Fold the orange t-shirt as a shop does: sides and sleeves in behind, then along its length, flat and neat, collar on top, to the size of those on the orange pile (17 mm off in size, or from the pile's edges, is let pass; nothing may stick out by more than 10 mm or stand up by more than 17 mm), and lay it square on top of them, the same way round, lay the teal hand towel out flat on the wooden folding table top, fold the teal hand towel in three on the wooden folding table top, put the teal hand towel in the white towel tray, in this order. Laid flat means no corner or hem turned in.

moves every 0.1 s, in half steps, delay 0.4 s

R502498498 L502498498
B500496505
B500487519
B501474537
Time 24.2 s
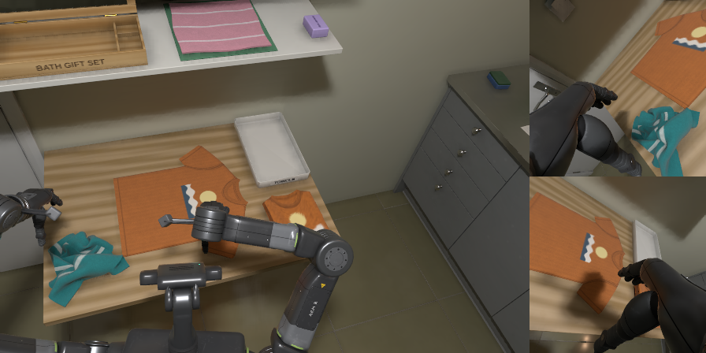C550 R477749405500600500501500600096t515488623i521606624m504606625r487607622l472604602e554722376 L379733396500600500499500400096t515512623i521394624m504394625r487393622l472396602e346731318

B502463552
B502455562
B502452566
B503454564
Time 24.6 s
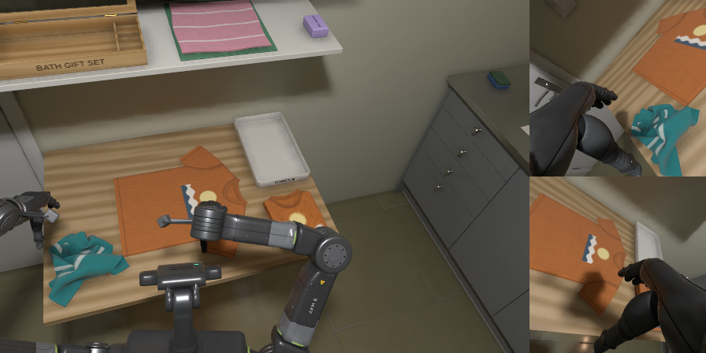C550 R476749405501600499497501600096t515488623i521606624m504606625r487607622l472604602e554722378 L378734393501600500503500400096t515512623i521394624m504394625r487393622l472396602e348731315

B502461556
B501471542
B501484523
hold
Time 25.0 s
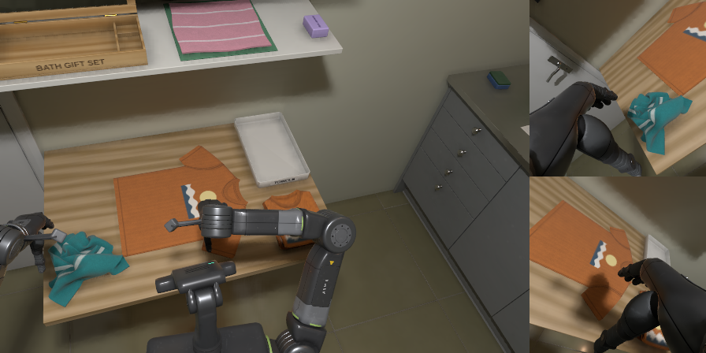C550 R476749406500600500482500598096t515488623i521606624m504606625r487607622l472604602e557722392 L382733379500600500518500402096t515512623i521394624m504394625r487393622l472396602e364730295

hold
hold
L503496497
hold
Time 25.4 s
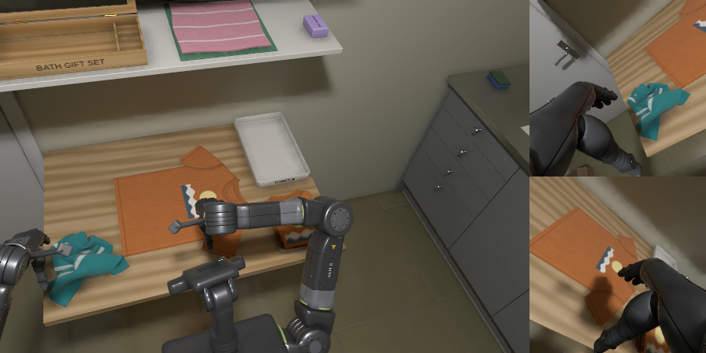C550 R475749407500600500469500595096t515488623i521606624m504606625r487607622l472604602e556721403 L385733368500600500531500405096t515512623i521394624m504394625r487393622l472396602e378731283

hold
hold
hold
hold
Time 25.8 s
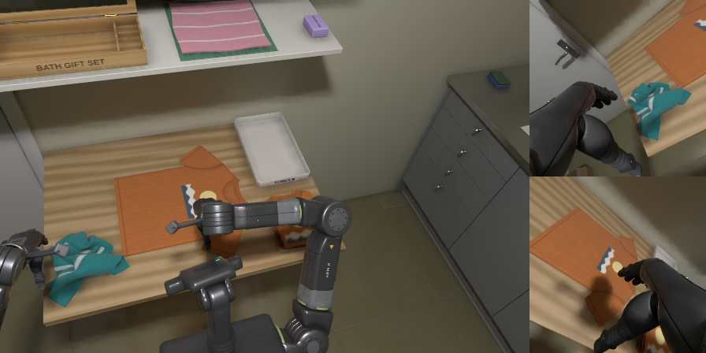C550 R474749407500600500470500595096t515488623i521606624m504606625r487607622l472604602e556721403 L384733368500600500531500405096t515512623i521394624m504394625r487393622l472396602e377731283

L502498498
L495500495502498498500
L484504491503494495500
L473508487505490493500e491522486
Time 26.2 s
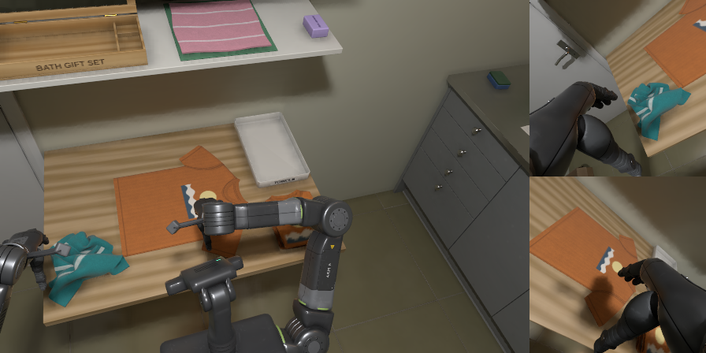C550 R474749407500600500470500595096t515488623i521606624m504606625r487607622l472604602e556721403 L384733368500600500531500405096t515512623i521394624m504394625r487393622l472396602e378731283

L464514485506488490500e490528482
L455518483508486488500e488536480
L449526482507486484500e482546481
L443534484508484482500e478554482
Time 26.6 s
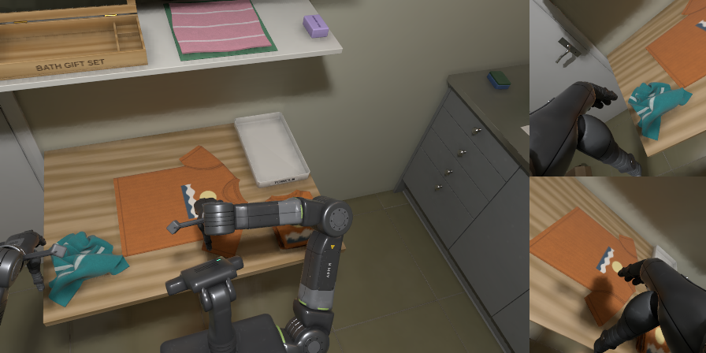C550 R475749407500600500470500595096t515488623i521606624m504606625r487607622l472604602e556721403 L382734367502600501533500406096t515512623i521394624m504394625r487393622l472396602e377732282

L442542486508484480500e476562485
L443552492507484478500e474568491
L447562501507486476500e473574498
L454568512507488476500e471578508
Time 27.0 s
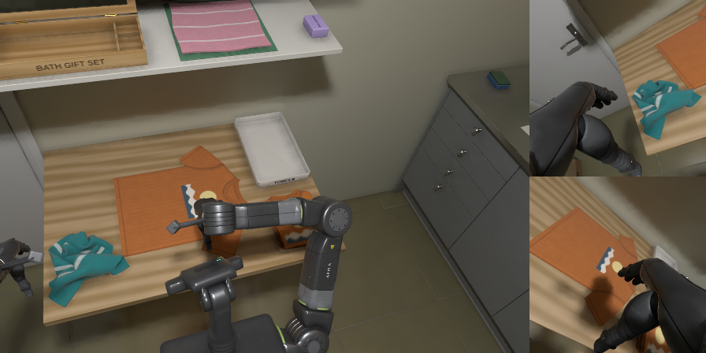C550 R474749407500600500470500595096t515488623i521606624m504606625r487607622l472604602e556722403 L373739364511599507541501409096t515512623i521394624m504394625r487393622l472396602e374739279

L462574525505490476500e471580518
L474576538503494477500
L487578554501498477500e471574547
L504574567500502480500e473570557
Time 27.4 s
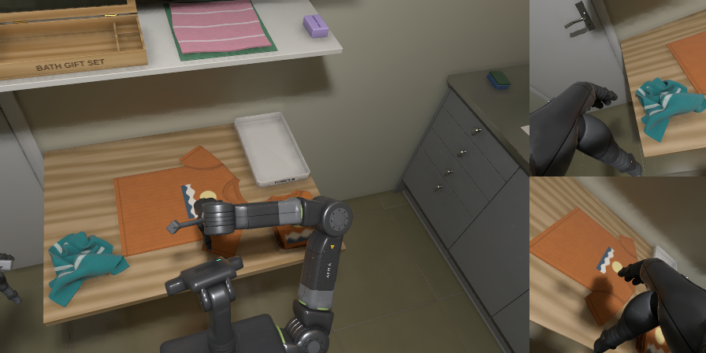C550 R474749407500600500470500595096t515488623i521606624m504606625r487607622l472604602e556721403 L362749364526596514551499414096t515512623i521394624m504394625r487393622l472396602e369752277

Re498502500 L520570582499504484500e476562571
L536560590497508488500e479550582
L555550601496512493500e483540592
L568544608495514497500e488526603
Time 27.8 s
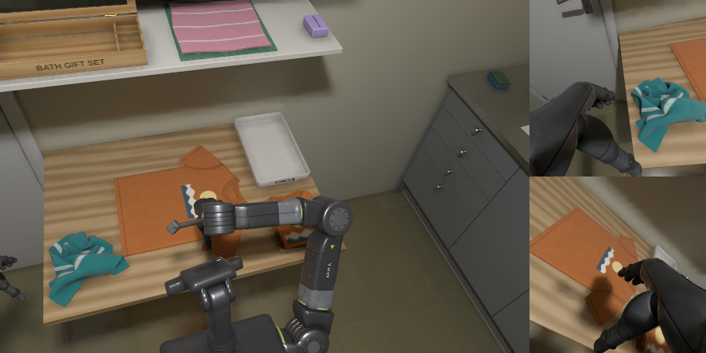C550 R474749407500600500470500595096t515488623i521606624m504606625r487607622l472604602e556721403 L358764372540590517553492415096t515512623i521394624m504394625r487393622l472396602e364767282

L578530604494514501500e494510597
L585518600495516507500e499494600
L590506593497516513500e505480597
L590500585496514519500e510470594
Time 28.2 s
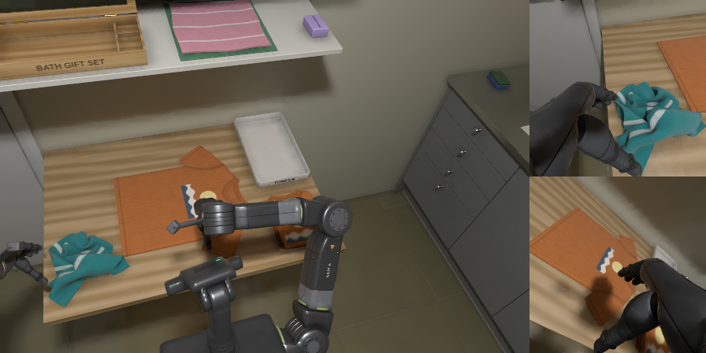C550 R474749407500600500470500595096t515488623i521606624m504606625r487607622l472604602e556721403 L365776390548587513547487413096t515512623i521394624m504394625r487393622l472396602e359778297

L590494575497514523500e515462589
L586490565497512525500e522450581
L580488556498510527500e523448569
L570484548500508527500e525444560
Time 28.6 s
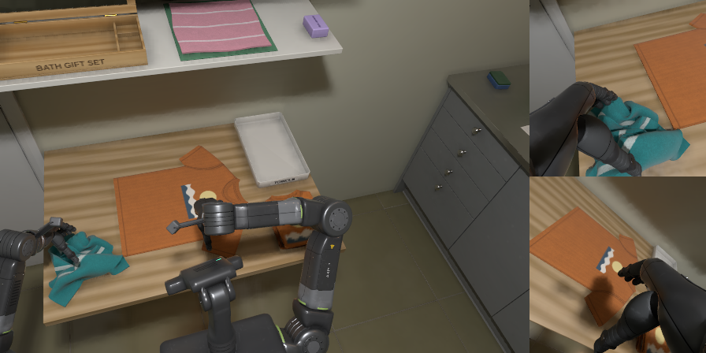C550 R474749407500600500470500595096t515488623i521606624m504606625r487607622l472604602e556722403 L381780409544589504538486409096t515512623i521394624m504394625r487393622l472396602e359777317

L562488540500506529500e528442553
L553484536502506526500e528444543
L545482527504504526500e528446537
L535484521503502524500e525456529
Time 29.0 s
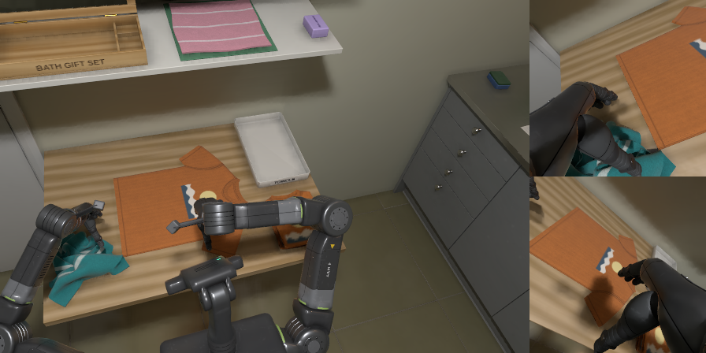C550 R475749407500600500470500595096t515488623i521606624m504606625r487607622l472604602e556721403 L396779422529596499533489406096t515512623i521394624m504394625r487393622l472396602e363768333

L528484516502502520500e522462524
L521488512501502516500e521470520
L514490509501500512500e515476511
L509492504502500508500
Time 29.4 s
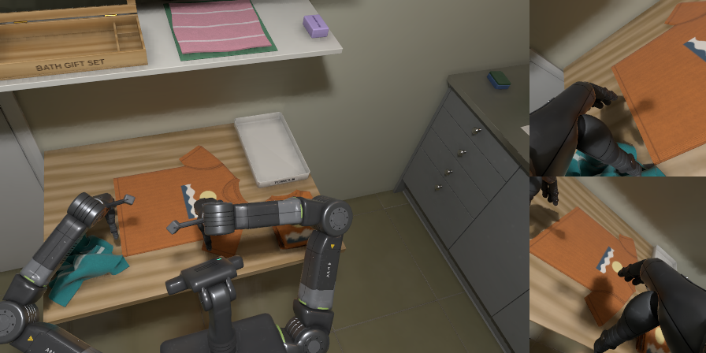C550 R475749407500600500470500595096t515488623i521606624m504606625r487607622l472604602e556721403 L404777428511599499531496405096t515512623i521394624m504394625r487393622l472396602e368757341

hold
hold
hold
hold
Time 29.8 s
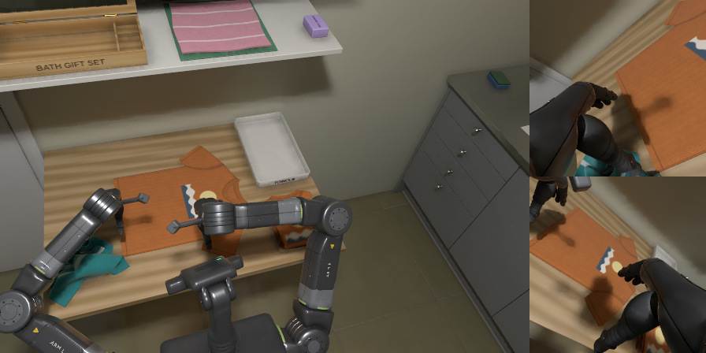C550 R475749407500600500470500595096t515488623i521606624m504606625r487607622l472604602e556721403 L407775431501600500531499405096t515512623i521394624m504394625r487393622l472396602e371751345

hold
L503496497
L503494497
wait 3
R512504516t500501500i500499500r500498500l500499501 L504500499t500499500i500501500r500502500l500501501
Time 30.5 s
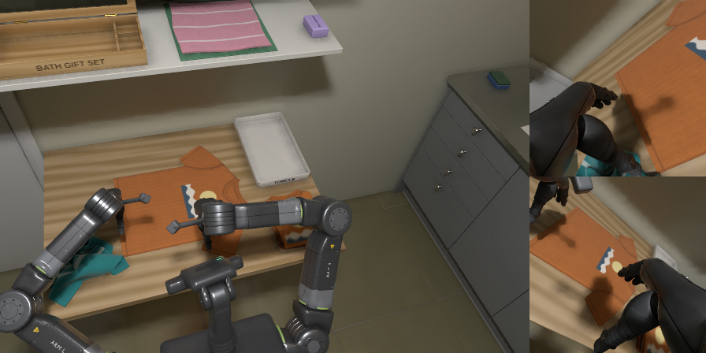C550 R474749407500600500470500595096t515488623i521606624m504606625r487607622l472604602e556721403 L408774431500600500531500405096t515512623i521394624m504394625r487393622l472396602e372750345

R519508533t500507502i500497501m500498500r500496500l500497501 L502502500t500493502i500503501m500502500r500504500l500503501
R527514549t500501501i500499501r500498500l500499501 L502504500t500499500i500501500r500502500l500501501
R530518555t500507502i500495501m500499500r500496500l500497502 L502504500t500493501i500505501m500501500r500504500l500503502
R531522559t500514502i500491502m500498500l500498501 L502506500t500486502i500509502m500503500
R534524562t500505500i500498500m500495500r500496500l500499501 L502508500t500496500i500505500m500505500r500504500l500501501
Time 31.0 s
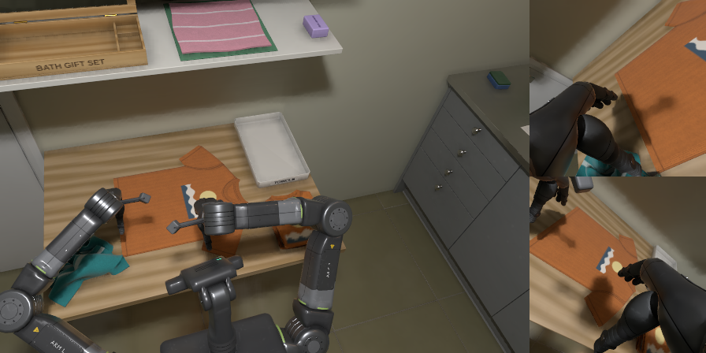C550 R475749407500600500470500595096t515488623i521606624m504606625r487607622l472604602e556722403 L408774431500600500531500405096t515512623i521394624m504394625r487393622l472396602e372750345

R534528564m500495500r500496500l500497501 L502512498m500505500r500504500l500503501
R534532564t500498499i500503498m500495500r500495500l500497501 L502512498t500502499i500502499m500505500r500505500l500504502
R534536564i500499498m500495500r500496500 L500516500t500499500m500505500r500505500l500503502
R532540565t500504500i500498498m500495500r500495500l500498501e535536511 L500518500t500495500i500505500m500505500r500505500l500503501
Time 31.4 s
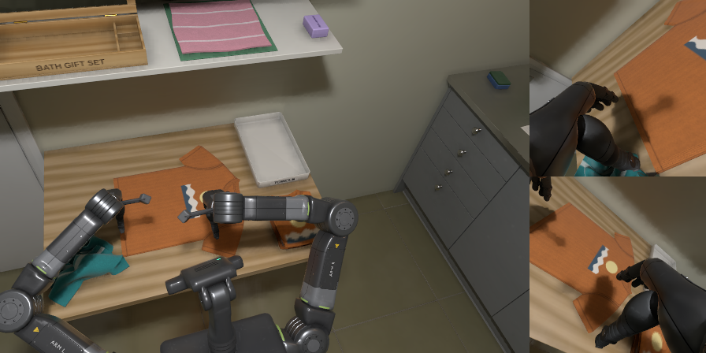C550 R480753418500600499470501595088t515497626i521596627m504604625r488601622l472600604e562727407 L408776431500600500531500405089t515503625i521401626m504396625r488399622l472399604e372751345

R532544563i500497498m500495500r500495500 L500520500i500504500m500505500r500505500
R532546561t500503500i500500499m500495500r500495500l499498501 L502520498t500496500i500506500m500505500r500505500l500503501
R529548557t500503500i500497500m500495500r500495500 L500524500t500496500m500505500r500505500l500504501
R526550554t500503500i500496500m500495500r500495500l500495501 L500526500t500495500i500506500m500505500r500505500l500506502
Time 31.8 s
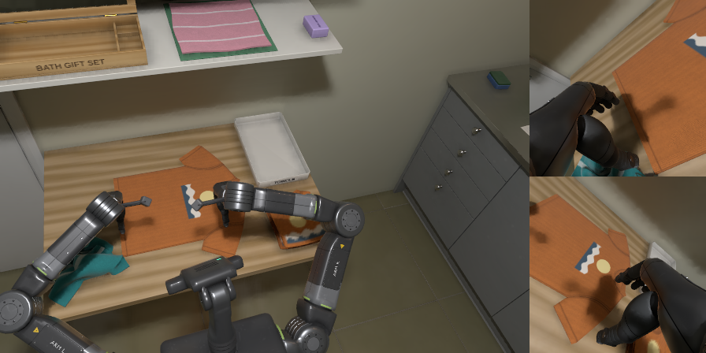C550 R485758429500600499470501595083t515498625i521594628m504599625r488596622l473594607e569735410 L408778431500600500530500405083t515502624i521405625m504402625r488403622l472404607e371752345

R523550550t500503500m500495500r500495500l500496501 L500528500m500505500r500505500l500505501
R522552544t500506500i500496500m500495500r500495500l500496500 L502526498500500502500t500496500i500506500m500505500r500505500l500506501
R519552539502500502500t500503500i500496500m500495500r500495500l500496500 L502526498t500496500m500505500r500505500l500504500
R518552535t500505500i500496500m500495500r500495500l500496500 L500526500t500496500i500505500m500505500r500505500l500504500
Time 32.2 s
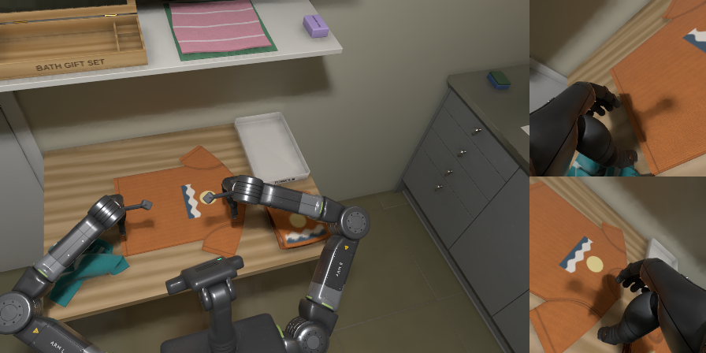C550 R492768443500600499470501595073t515503625i521591626m504591625r488590622l472591609e575742412 L408783431500600500531500405071t515496624i521412625m504409625r488411622l472409608e370754345

R515552532i500496500m500495500l500497500 L500528500t500496500m500505500
R512554526t500503500i500496500m500495500r500496500l500497500 L500528500t500496500i500503500m500505500r500503500l500503500
R509554523t500503500i500495500m500496500 L500530498t500496500i500502500m500504500r500502500
R508554519t500504500i500495500m500496500r500497500l500497500 L500530498t500496500i500502500m500501500r500503500l500502500e498508500
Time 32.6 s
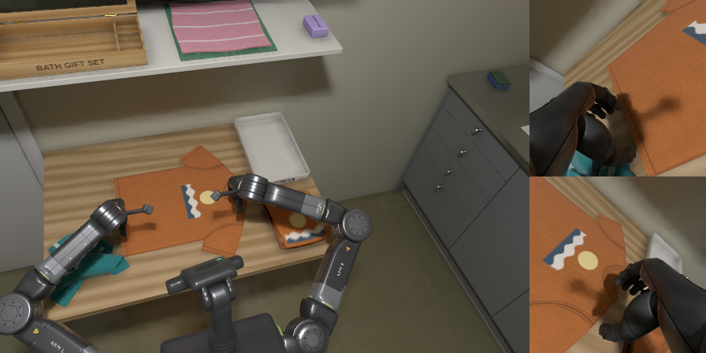C550 R496779452500600500470500595062t515508625i521585626m504585625r488583622l472585609e579749413 L408789432500600500531500405059t515491624i521418625m504416625r488417622l472416610e369756345

R505550515t500504500i500496500e507520503 L500530498t500486498i500508499m500503499
R505548513t500504500i500497500m500497500r500498500l500498500 L502528498t500497500i500503500m500503500r500502500l500502500
R504540509t500501500i500499500m500499500 L502524500t500495500i500503500m500503500
R503540505t500508499i500495499m500498500 L502524498t500504501i500498501r500501500
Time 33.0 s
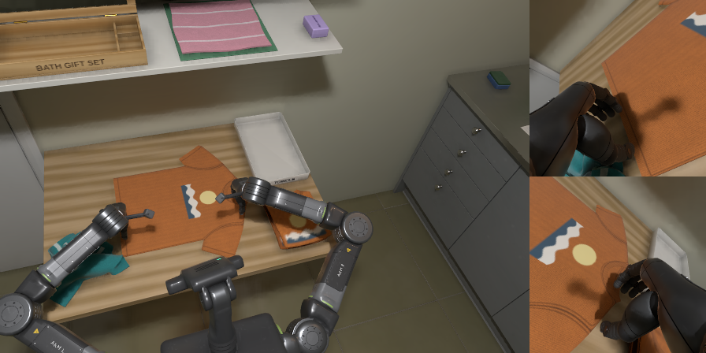C550 R498790458500600500470500595053t515511625i521580626m504579625r488578622l472581609e582755414 L408795432499600500531500405049t515486624i521422625m504422625r488421622l472420609e369759345

R503524503t500502500i500499500m500499500 L500514500
Rt500505500i500497500m500498500
R502498498t500499500i500502500m500501500
hold
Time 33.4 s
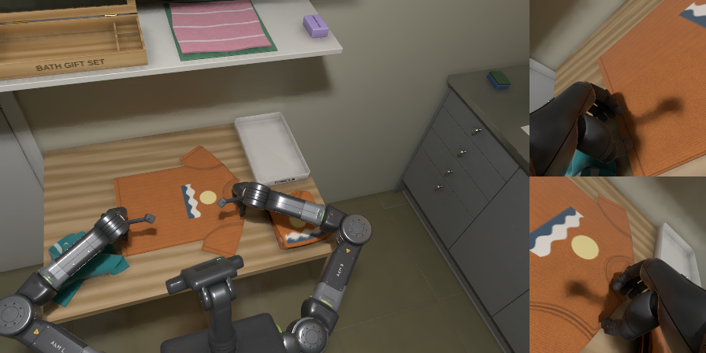C550 R499799461500600500470500595045t515516625i521576626m504575625r488576622l472578609e583759415 L408801432500600500531500405038t515479624i521426625m504425625r488424622l472422609e368761344

hold
hold
hold
R502496498
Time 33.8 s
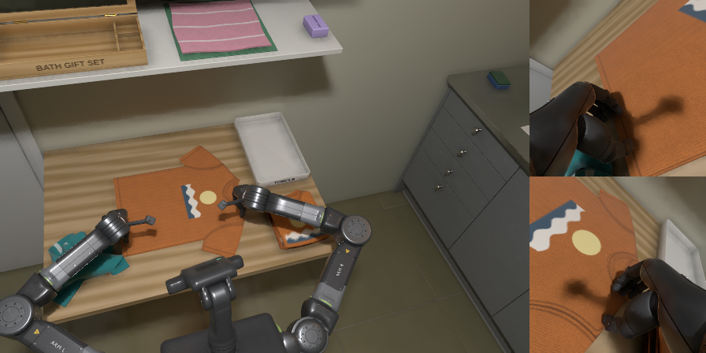C550 R499803462500600500470500595039t515520625i521573625m504574625r488576622l472578609e583760415 L407803432500600500531500405041t515481625i521425626m504425625r488424622l472422609e368762344

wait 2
R500498498 L502500498
R497502497 L502502498
R495504497500498500500 L502506498
R495506497 L500506498
R497506497 L500506498
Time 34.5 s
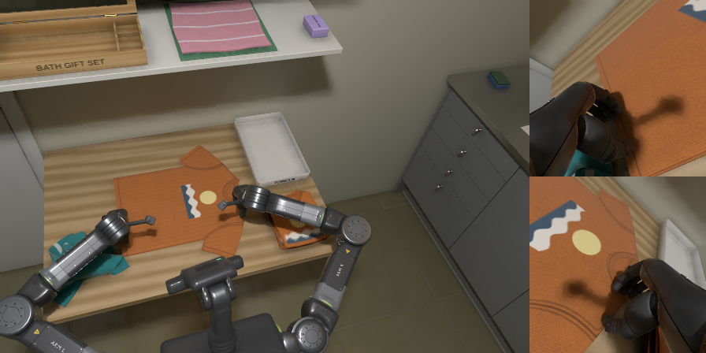C550 R499802462500600500470500595042t515519624i521575625m504575625r488576622l472578609e583760415 L407803432500600500531500405041t515481625i521425626m504425625r488424622l472422609e368762344

R499506496 L500506498500498498500
R500506498 L502506498
R500506500 L502504498
R500506498 L502504498
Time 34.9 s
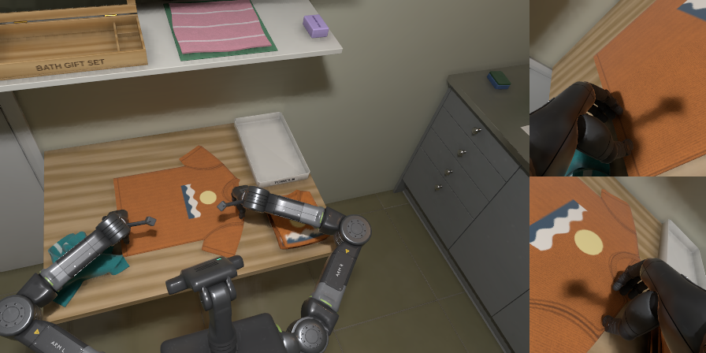C550 R499803461500600500469500595042t515519624i521575625m504575625r488576622l472578609e583761415 L408804432500600500531500405041t515481625i521425626m504425625r488424622l472422609e368762344

R500504498 L500504498
R502504498 L500506498
R502504498 L500508498
R500496498 L500498498
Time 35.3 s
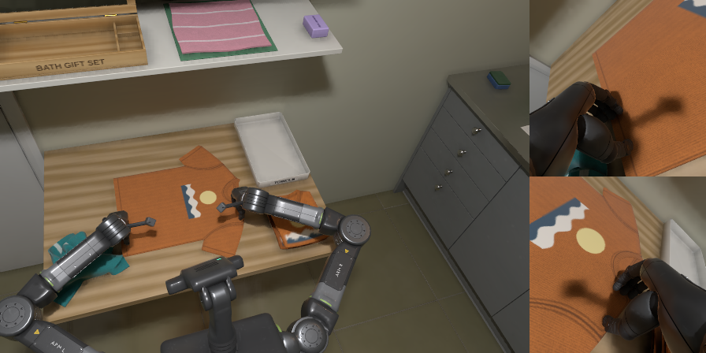C550 R498805461500600500469500595042t515519624i521575625m504575625r488576622l472578609e583761415 L408805432500600500531500405041t515481625i521425626m504425625r488424622l472422609e368763344

R500496498 Lm500499501
Rm500499500
L502498498
Li500499499m499499500
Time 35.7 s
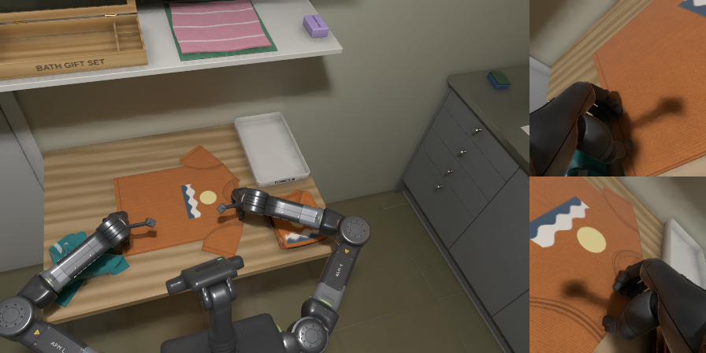C550 R498806461500600500469499595042t515519624i521575625m504576625r488576622l472578609e583762415 L408806432500600500531500405041t515482625i521425626m504425625r488424622l472422609e368763344

hold
hold
R502502498 L502500498m500499500
R502504498 L500502498i500500501
R500506498 L500504498
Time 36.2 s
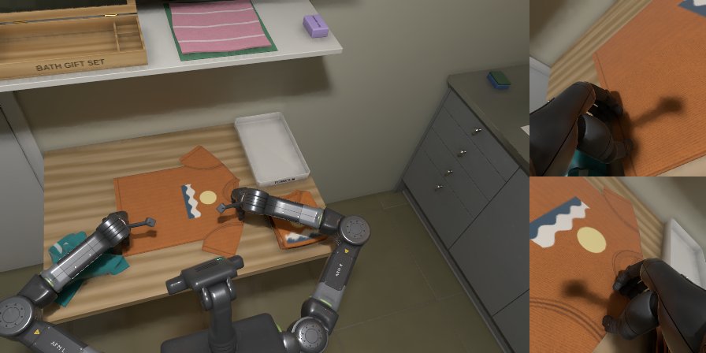C550 R498806461500600500469500595041t515519624i521575625m504575625r488576622l472578609e583762415 L408806432500600500531500405042t515482625i521425625m504425625r488424622l472422609e368763344

R500508500
Lt499500500
R502506498t500501500r500497500l500497500 L500506500t500498500i500501500r500504500l500504500
R502506498t500509499i500496500m500498500r500494500l500494500 Lt500492499i500504499m500502500r500506500l500506500
R502506498500500498500t501517497i500492499m500496499 Lt501486498i500507499m500503500
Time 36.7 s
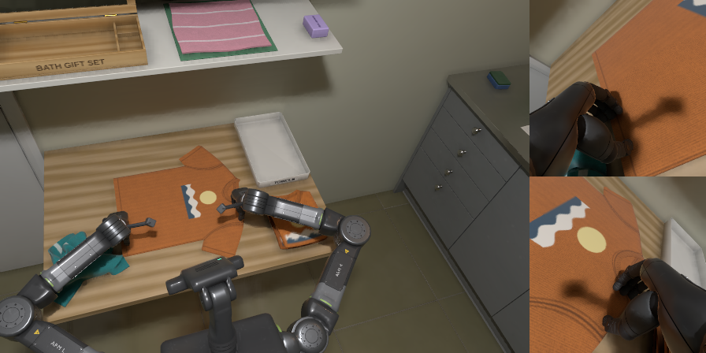C550 R498806461499600500469499595041t515519624i521575625m504575625r488576622l472578609e583762415 L408806432500600500531500405042t515481625i521425625m504425625r488424622l472422609e368763344

Rt501520496i500490499m500494499 Lt501486497i500508499m500504499r500503500l500503500
Rt501517496i500490498m500494499r500497500l500497500 Lt501486497i500509499m500505499r500503500l500503500
Rt500507498i500493499m500496500r500496500l500496500 L501504496t500494499i500506499r500504500l500504500
Rt500499501i500497500m500497501r500495500l500495500 Lt500498500m500503501r500504500l500504500
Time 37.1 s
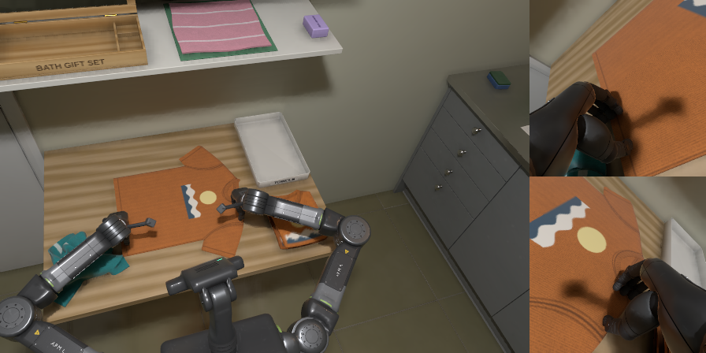C550 R498806461499600500469499595040t515520624i521575625m504575625r488573622l472575609e583762415 L408806432500600500531500405039t515480624i521426625m504425625r488428622l472426609e368763344

Rt499494503r500495500l500495500 L501504496t500503501i500501500r500504500l501504500
Ri500500501r500497500
R502504498t500494502i500501501m500501501r500501500l501500500 Lt499504502i500500501r500502500l500502500
Rt500493502r500503500l500502500 Lt500499500i500502500m500501500r500502500l500502500
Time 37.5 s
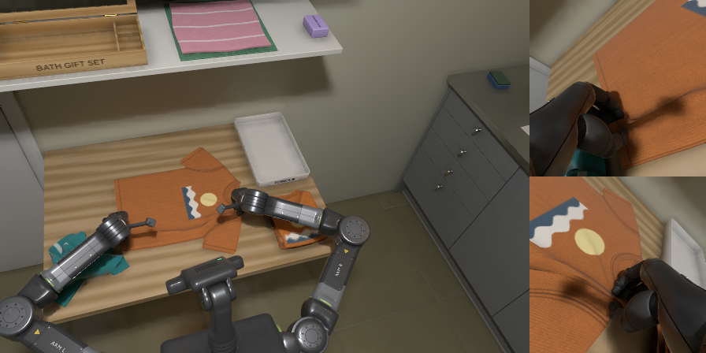C550 R498806461500600501469499595011t516540620i521565624m504567624r488568622l472570609e583762415 L408806432500600500531500405016t516464621i521434624m504431624r488432622l472430609e368763344

R502506498t500492502i500502501l500503500 Lt500494499i500504500m500503500
Rt499497501r500499500l500499500 L500506498t501489497i500507499m500505500r500502500l500502500
Rt500502500i500499500m499500500r500495500l500496500 Lt501489497i500507499
Rt500507498i500497499m500498500 Lt500495498m500503500r500502500l500502500
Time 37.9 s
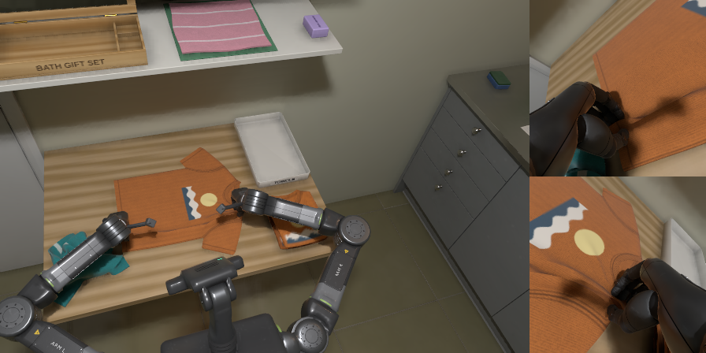C550 R498806461500600501469499595015t515535623i521565625m504566624r488563622l472566609e583762415 L408806432500600501531500405017t516466622i521435624m504432624r488436622l473434609e368763344

Rl500497500 L501506496t499501501i500502500r500503500l500503500
Rt501509498i500495499m500498500 Lt499503501i500501500
R502504498t501513495i500492498m500497499 Lt499504502i500500501m500500501r500502500l500502500
Rt502519492i500489496m500495498r500499500 Lt500499500i500502500m500501500r500502500
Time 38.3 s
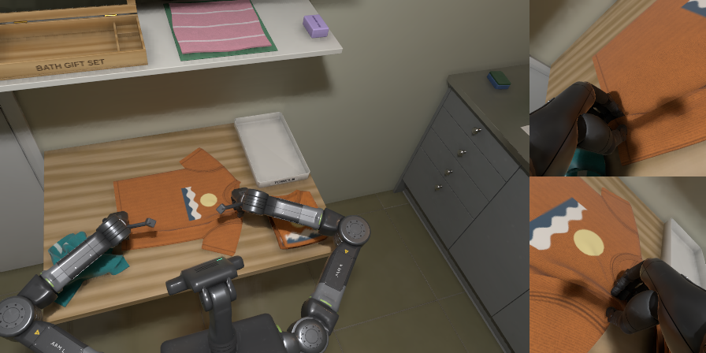C550 R498806461500600501469499595018t515532624i520565625m504566625r488564622l472566610e583762415 L408806432500600501531500405004t517458621i521440624m504437624r488438622l472436609e368764344

R502504498i500490497m500495499r500498500l500499500 Lt500495499i500504499m500502500l500501500
R502504498t502514494i500490497m500496499 Lt501489496i500507498m500504499l500502500
Rt502515493i499489496m500496499l500498500 Lt501488495i500507497m500504499r500501500
R500506498t502516493i499488496m500496499r500498500l500498500 L500504498t502483492i499511496m500505498
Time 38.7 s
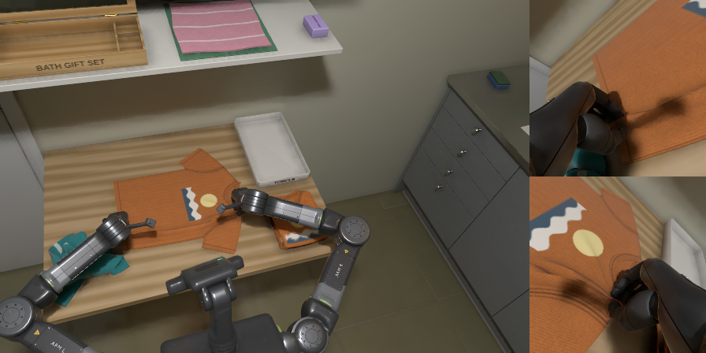C550 R498806461500600501469499595005t516542621i520561624m504563624r488561622l472563609e583762415 L408806432500600501531501405005t516460622i521441624m504438624r488441622l472439609e368764344

Rt502516492i499487496m500495499l500498500 L500506498t502481491i499512496m500506499r500501500
Rr500498500l500498500 Lt502480490i499513495m501505498
Rt502517491i500486495l500498500 Li500514495m501506498r500501500l500501500
Rm501495498r500498500 Lt503479490r500502500l500502500
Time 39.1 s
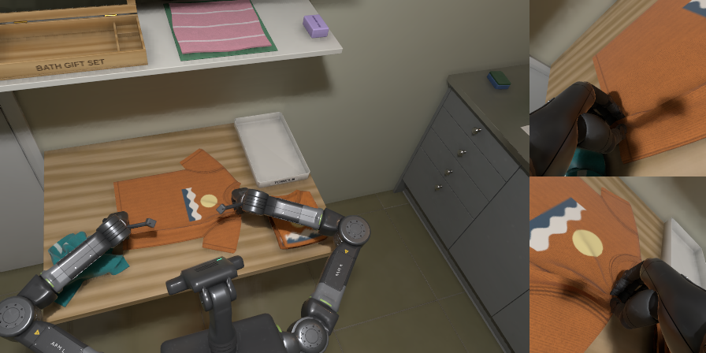C550 R498806461500600501469499595000t516546620i520560624m504559623r488559622l472561609e583762415 L408806432500600501531500405001t516457621i521442624m504441624r488443622l472441609e368764344

Ri500486495 Lm500506498
Li499514495
R502506498l500499500 Lt502478490i499515495m500507498
Rm500495498 Lt502478489r500501500l500501500
Rt502518491 L502506498t502477489i498515494
Ri499485495 L502506498t502476488i498516493m500507497r500502500l500502500
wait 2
Rt502519491m500495498r500499500
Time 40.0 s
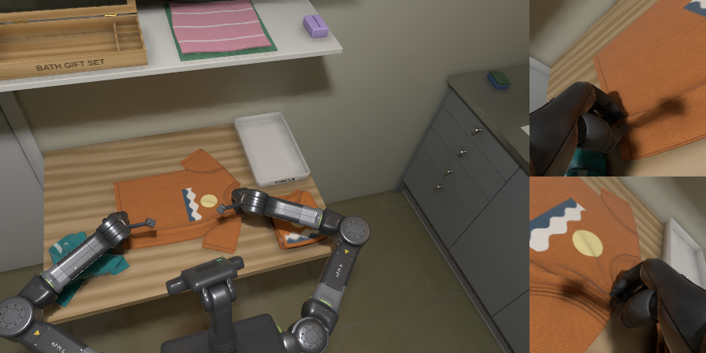C550 R498806461500600501469499595000t517546620i521559624m505558624r488556622l472558609e583762415 L407806432500600501531500405000t517457622i522443625m504443624r488446622l472444609e368764344

hold
R502506498l500499500
R500496500i499484494m500494498 L500496500
R500486502t502519490 L500484502498502500500
R501472506498500498500 L501470504
R503458505t503520490i500483494r500499500l501499500 L501458504
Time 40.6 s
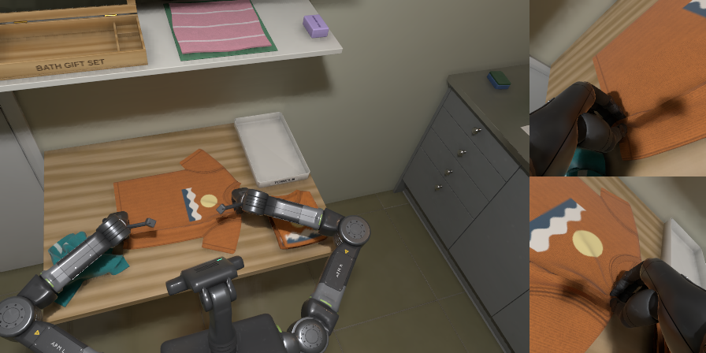C550 R498806461500600501469499595000t516546621i521559625m504557624r488555622l472558609e583762415 L408806432500600501531500405000t517457622i522443625m504443624r488448622l472446609e368764344

R503450503500502500500 L500452502500500502500
R500448502 L500450502m501505498
R501446504m501494497 L500446502502500502500
R503444503502500502500t503521489r500499500l500499500 L500444502
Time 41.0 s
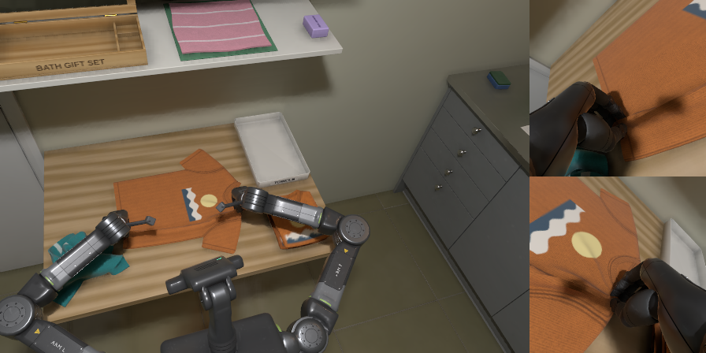C550 R498804462500600500469500595000t516547621i520560625m504557624r488555622l472557609e582761415 L407804433500600499531499405000t517457622i522443625m504445624r488448622l472446609e368763345

R502440502504500501500 L500442502504500501500e509472502
R502440500504500501500 L500438502
R502438500504500501500i500482493 L502438502504500501500
R502440502504500501500 L502440500504500501500
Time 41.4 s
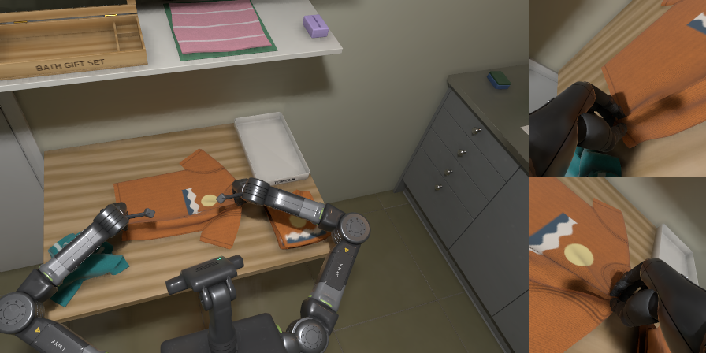C550 R499795463500600500470500595000t516547621i520559625m504557624r488554622l473556609e581757415 L407794434499600500531500405000t517456622i522443625m504446624r488448622l472446609e369759346

R502440502 L502440500
R500440502504500501500m500494498 L500440500502500502500
R500442500 L502442502504500501500
R500444500504500501500e490474494 L502446500505500503500
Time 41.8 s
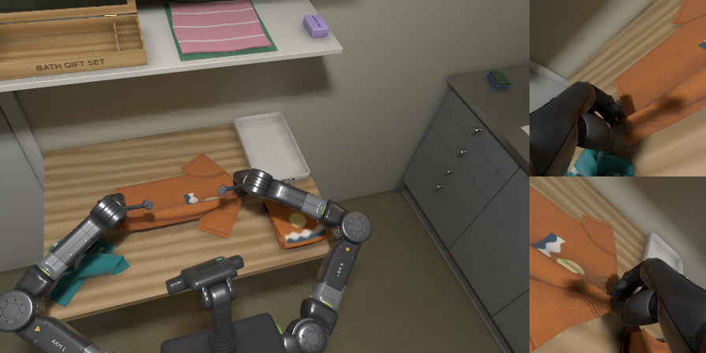C550 R499783464499600502470498595000t516547621i521559625m504557624r488553622l473555609e580753414 L408783434499600502531503405000t517456622i522443625m504446624r488448622l472446609e371754346

R502450500 L502450500
R502452500502500502500 L502452498502500502500
R502458498502500502500 L502460498
R500464498 L500464500502500502500
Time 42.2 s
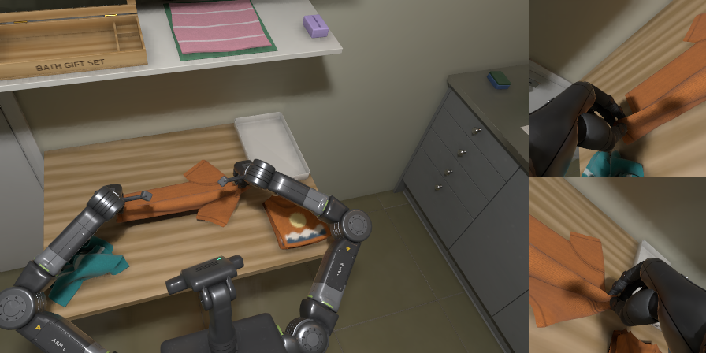C550 R499772464499600505470495595000t517548621i523559625m504556624r488553622l473555609e579749413 L408772435498600505531505405000t517456622i522443625m504446624r488448622l472446609e373750347

R502476498502500500500 L502476500
L502488498502500500500
R502496498 Le502494498
hold
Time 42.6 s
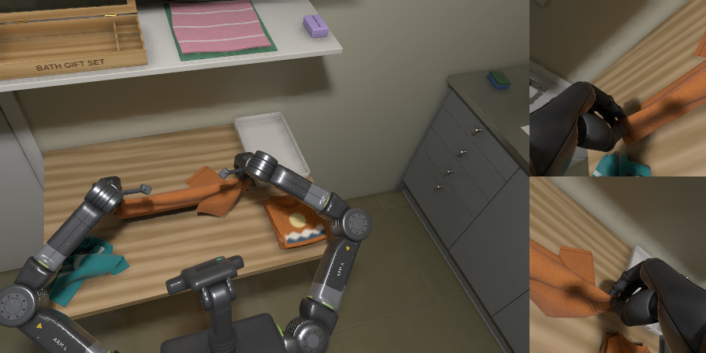C550 R499763465498600506470493595000t517548621i523559625m504555624r488553622l473555609e577745412 L408763435497600506530507405000t517456622i522442625m504446624r488448622l472446609e375746348

hold
hold
hold
hold
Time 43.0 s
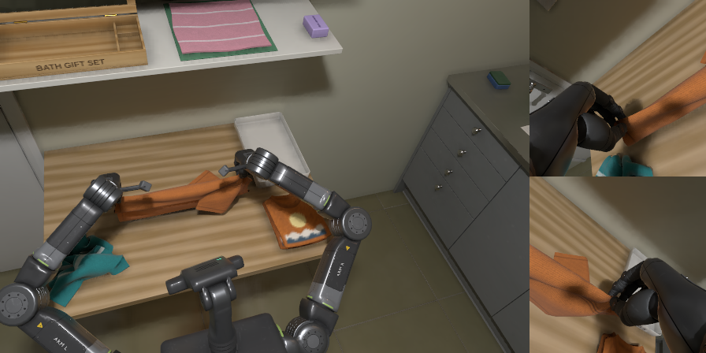C550 R499760465498600507469493595000t517548621i523559625m504555624r488553622l473555609e577744412 L408760435497600507530508405000t517456622i522442625m504446624r488448622l472446609e375745348

L498498498
hold
hold
hold
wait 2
